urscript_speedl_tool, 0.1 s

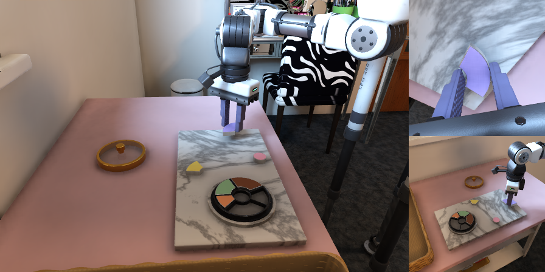R 70 356 660, 0 100 -1, -76 0 65, 32. Base. Camera 413, 0 51 86, 100 0 0

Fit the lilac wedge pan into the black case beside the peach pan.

speedl(in_tool([0.132, -0.080, -0.023, 0.01, 0.00, -1.38]), a=5)
rq_move(197)
set_base([0.000, 0.000, 0.00])
